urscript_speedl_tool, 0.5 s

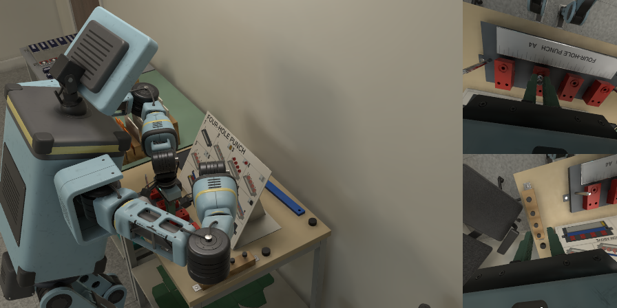R -87 1097 1101, 0 100 0, -52 0 85, 30. L -253 1201 1296, 0 100 -1, -52 0 85, 13. Base. Camera 1280, -2 60 80, 100 4 0

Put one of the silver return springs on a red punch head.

speedl(in_tool([0.000, 0.000, 0.000, 0.00, 0.00, 0.00]), a=5) # right
rq_move(186) # right
speedl(in_tool([0.000, 0.002, 0.020, 0.00, 0.00, 0.00]), a=5) # left
rq_move(255) # left
set_base([0.000, 0.000, 0.000])
